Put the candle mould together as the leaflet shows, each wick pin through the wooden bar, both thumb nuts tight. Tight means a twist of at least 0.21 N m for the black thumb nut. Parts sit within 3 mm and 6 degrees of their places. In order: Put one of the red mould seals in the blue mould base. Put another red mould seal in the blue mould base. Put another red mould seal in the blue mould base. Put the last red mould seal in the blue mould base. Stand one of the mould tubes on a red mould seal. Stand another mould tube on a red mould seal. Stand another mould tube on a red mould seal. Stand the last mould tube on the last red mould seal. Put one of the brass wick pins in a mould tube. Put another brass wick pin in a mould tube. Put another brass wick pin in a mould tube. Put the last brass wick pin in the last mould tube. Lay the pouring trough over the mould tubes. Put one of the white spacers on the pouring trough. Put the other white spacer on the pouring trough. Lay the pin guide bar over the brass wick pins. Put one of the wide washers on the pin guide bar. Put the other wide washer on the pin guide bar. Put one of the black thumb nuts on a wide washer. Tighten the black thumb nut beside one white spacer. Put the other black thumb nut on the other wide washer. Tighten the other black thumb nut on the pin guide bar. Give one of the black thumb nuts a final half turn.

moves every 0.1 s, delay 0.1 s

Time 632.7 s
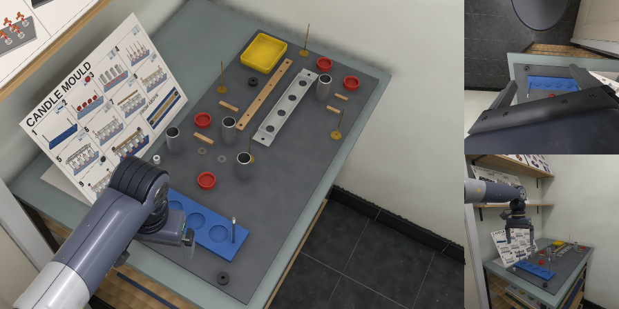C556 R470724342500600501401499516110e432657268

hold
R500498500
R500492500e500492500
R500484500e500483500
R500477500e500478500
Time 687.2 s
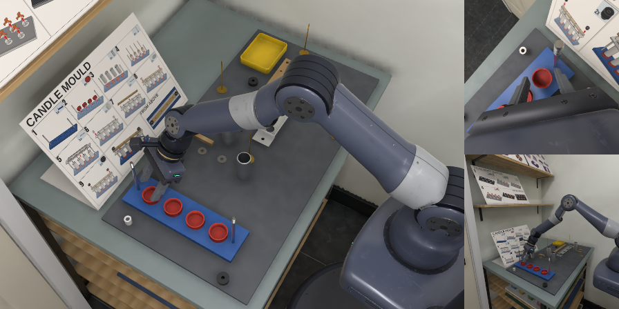C556 R454779409458588476450500587052e537674398

R515475539508497487500
R517479543509497486500
R517485544509497485500
R518490544509497485500
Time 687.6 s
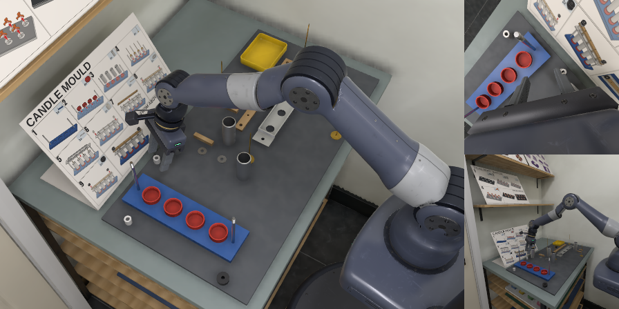C556 R460770426477596486446499584052e540672401

R516496541509497486500
R515499537509497488500
R511500526507497491500
R507499516504498494500
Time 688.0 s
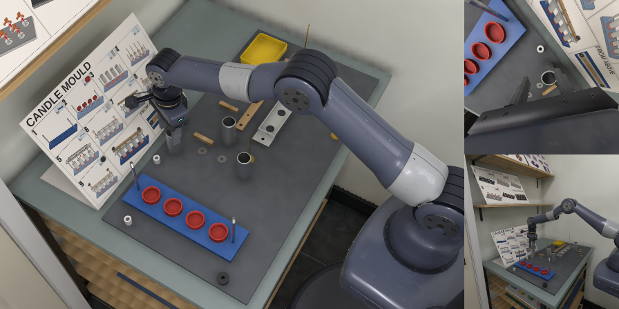C556 R466768442496600497442500582052e538679406

R504500508
hold
hold
R501499499
R501500499
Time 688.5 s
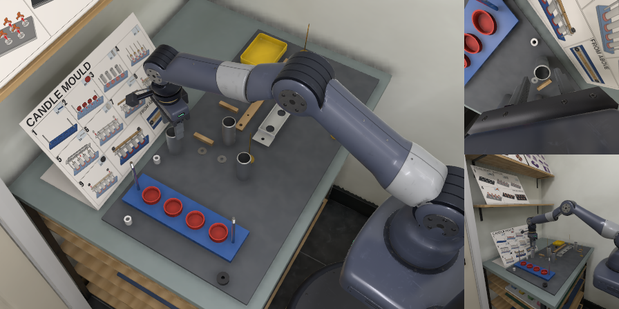C556 R467768445500600500441500581052e537682408

R500505500
R499511500
R499514500
R500514500
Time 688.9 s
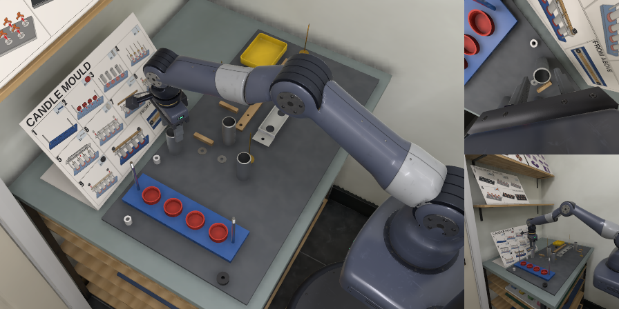C556 R466772445500600500441500581052e536683408

R501512500
R502510500
R502506500
hold
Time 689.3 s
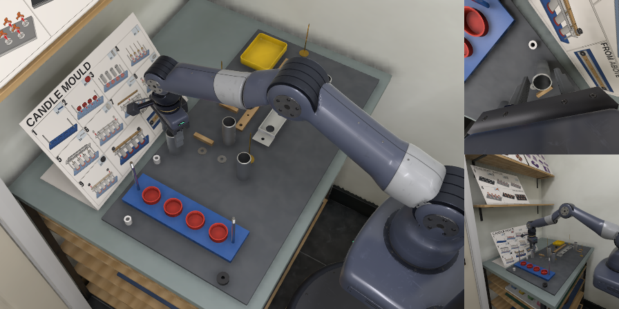C556 R466777445500600500441500581052e535686408

hold
R501498500500500500479
hold
R501499500
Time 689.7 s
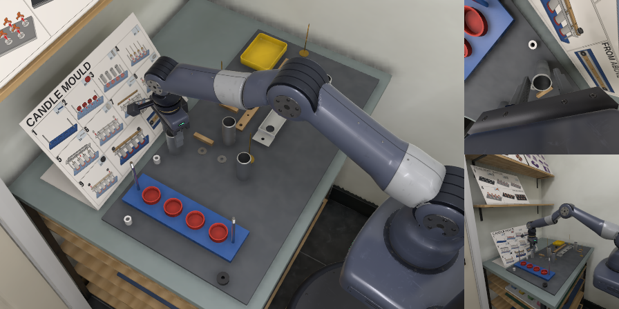C556 R466777445500600500441500581045e535686408

hold
R501499500500500500493
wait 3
R501495500
R501490499
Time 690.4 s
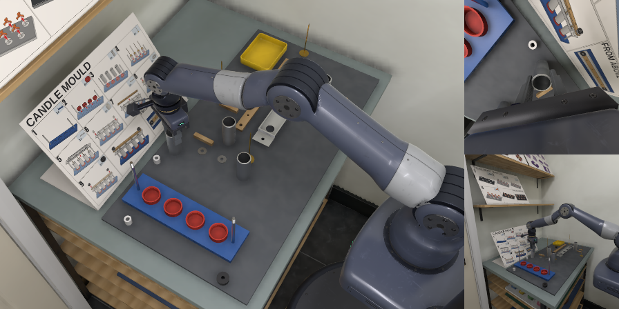C556 R466777445500600500441500581035e535687408

R502482495500499501500
R502478488500498500500
R502481474500496500500
R502488460500493500500
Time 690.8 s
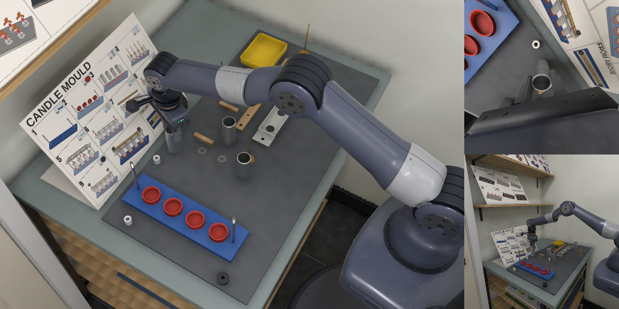C556 R466771443500600500440500580035e536682407

R503492452500492500500
R503494449500491500500
R503496449500491500500
R503497450500491500500
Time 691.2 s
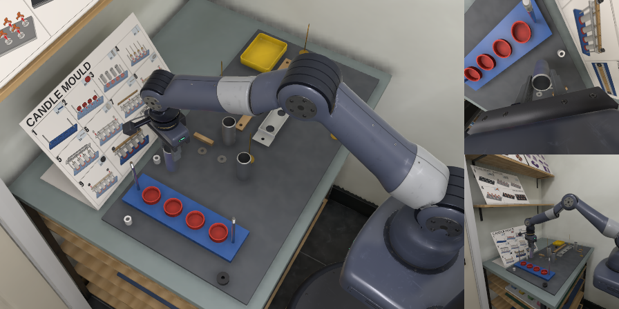C556 R467767424500600500431500573035e538672396

R504498453499492500500
R503498458499493500500
R503499470500495500500
R502498482500497500500
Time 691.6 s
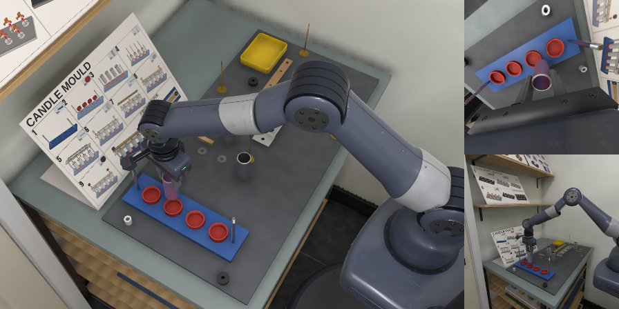C556 R468767404500600500423500564035e539666386

R502499492
hold
hold
hold
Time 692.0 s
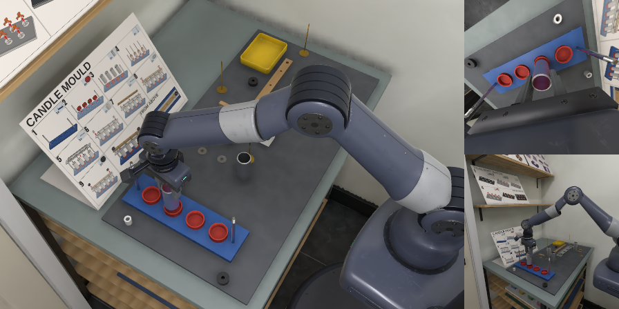C556 R468767399500600500421500562035e539665383

R502500500
R502502500
R502504500
R502505500
R502505500
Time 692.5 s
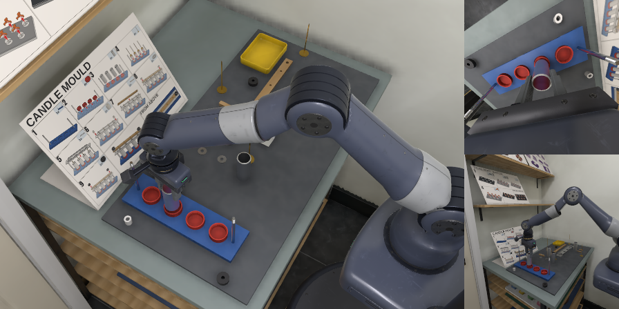C556 R469768399500600500421500562035e539665384

R501505500
R501504501
R502504501
R502504500
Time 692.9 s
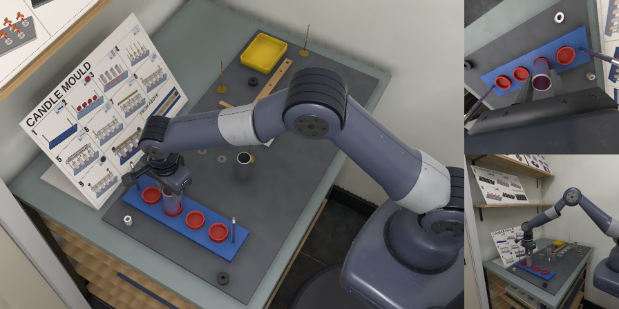C556 R469771399500600500421500562035e538667384

R502505500
R501505500
R501504500
R501502500
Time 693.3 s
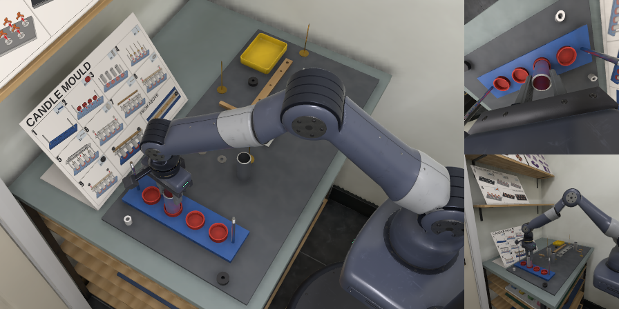C556 R469773399500600500421500562035e537668384

hold
hold
R501499500
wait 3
R501499500500500500510
hold
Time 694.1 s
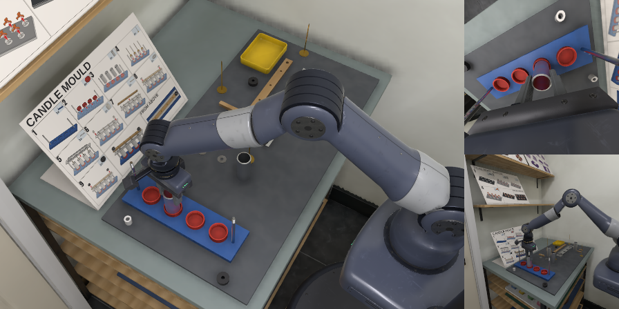C556 R469773399500600500421500562035e537668384

hold
hold
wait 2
R502496501
R502492501
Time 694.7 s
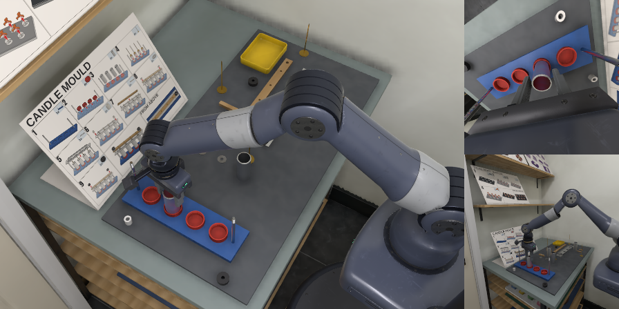C556 R469773399500600500421500562045e537668384

R503483501
R506478503
R517482509500503501500
R529490516500505501507
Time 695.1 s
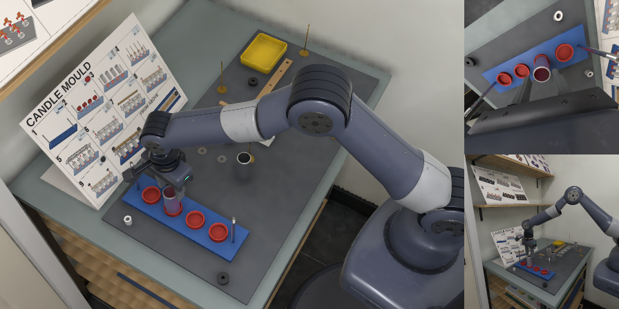C556 R470767400500600500422500562045e539665384

R537496522500506500500
R541501525500507500500
R543503526500508500500
R543502525500508500500
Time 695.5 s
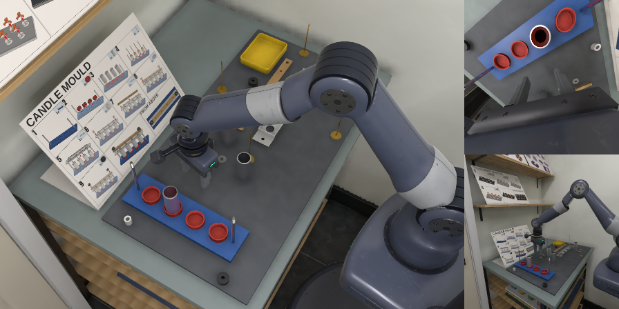C556 R486766409499600500428499570052e548656388

R543502525500507500500
R542503525500507500500
R539503523500507499500
R535502520500506499500
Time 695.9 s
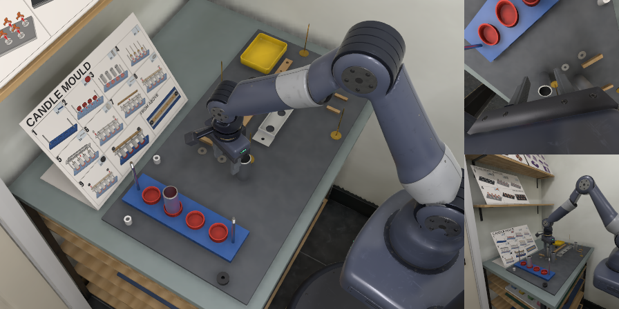C556 R504767420499600500437500577052e557650393

R525501514500504500500
R516500509500503500500
R507500505
hold
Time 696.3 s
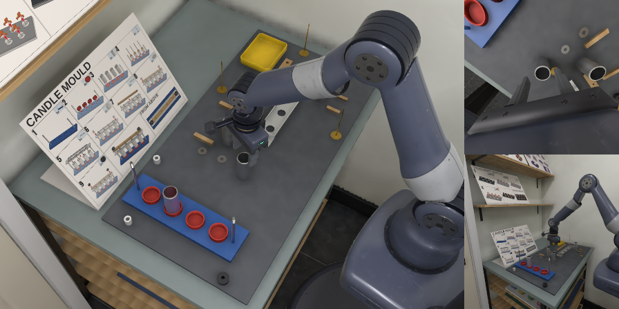C556 R513768426499600500441500581052e562648396

hold
R501499499
R501500499
R500506500
R499512500
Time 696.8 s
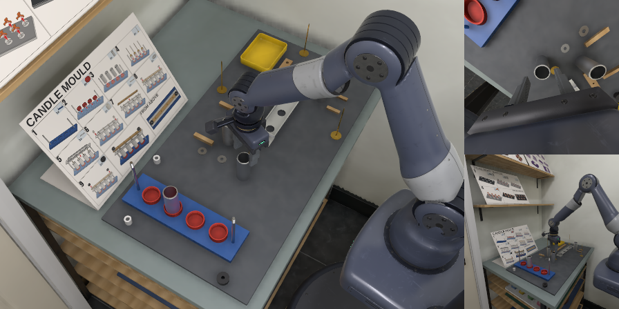C556 R513768426499600500441500581052e562648396

R499515500
R500515500
R501513500
R501511500
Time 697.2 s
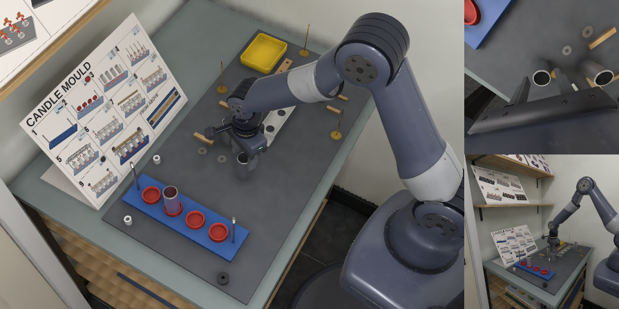C556 R513774426500600500441500581052e559651398

R501506500
hold
hold
R501499500500500500479
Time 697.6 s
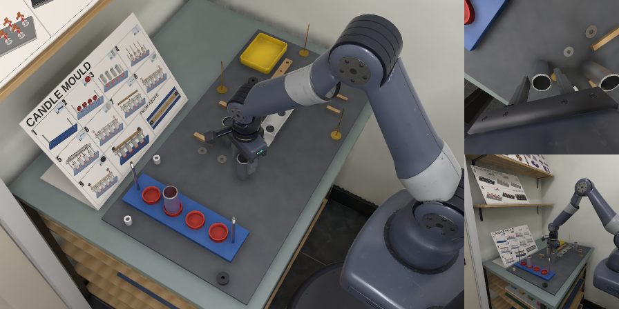C556 R513777426500600500441500581052e557653399

hold
hold
hold
hold
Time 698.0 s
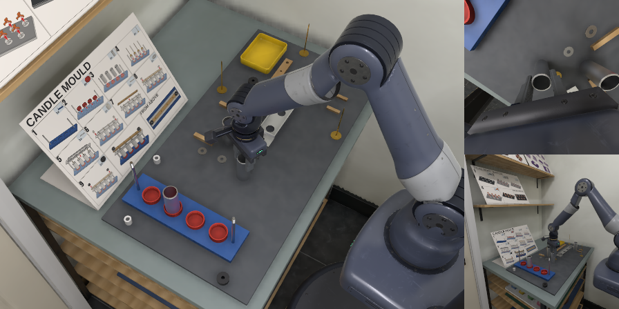C556 R513777426500600500441500581035e557653399

hold
R501500500500500500494
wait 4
R501495500
R501490499
R498483496500499500500
R493478491500497500500
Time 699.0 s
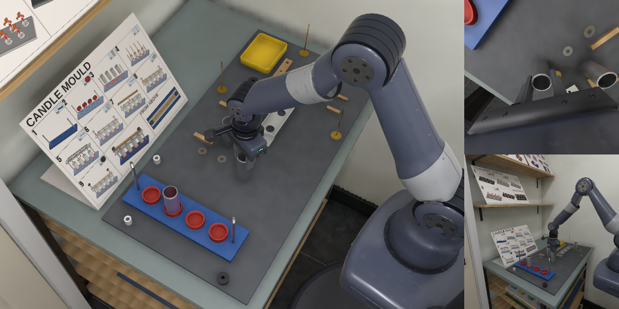C556 R513775425500600500441500581035e558652399

R484481480500493500500
R475488470500490500500
R470493464500488500500
R469495462500487501500
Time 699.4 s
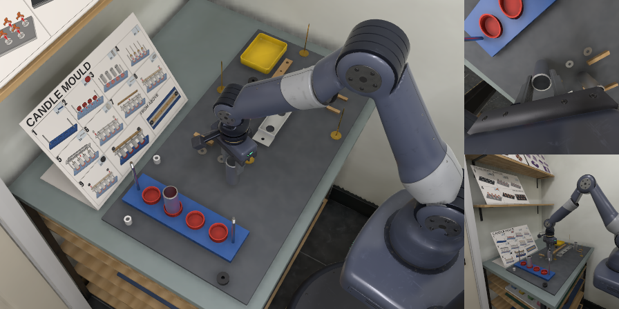C556 R504768416500600500432500574035e558649393

R469496461499487501500
R470497462499488500500
R471499465500489500500
R474499469500490501500
